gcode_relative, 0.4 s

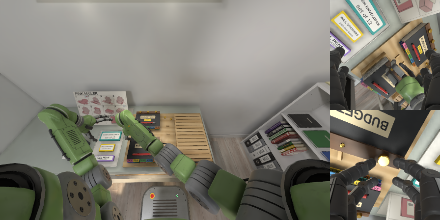R 475 222 123, 10 4 -99, -38 93 0, 27, tips 19 -22 146, 18 21 147, -18 21 146, -18 -20 146. L 455 384 265, 30 -21 -93, 75 -54 37, 126, tips 18 74 147, 18 -74 147, -18 -74 147, -18 74 147. Base. Camera 110 2 856, 63 -1 -77, -1 -100 0

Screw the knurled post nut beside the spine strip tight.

T1 G91 G1 X-10.5 Y8.7 Z-0.1 A-0.1 B-0.2 C46.1 S26.9
T1 M100 (ring) 0.0 -1.1 0.2
